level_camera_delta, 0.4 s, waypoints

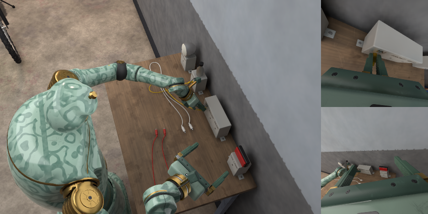R 146 792 331, 71 25 66, 67 4 -74, 110. L 208 1167 765, 65 76 -7, 28 -33 -90, 11. Base. Camera 1226, 0 84 55, 100 0 0

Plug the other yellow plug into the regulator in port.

R500500500 L499500500500500500523 B500500500
